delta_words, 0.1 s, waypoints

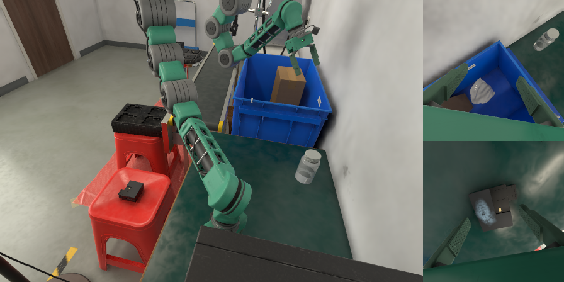R 53 641 317, 0 100 1, -80 0 -60, 104. L 436 359 987, 44 82 -37, -83 21 -52, 104. Base. Camera 1440, 2 62 78, 100 -4 0

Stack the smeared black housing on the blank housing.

R down 19 tipaway 0 L tipaway 0 B500500500
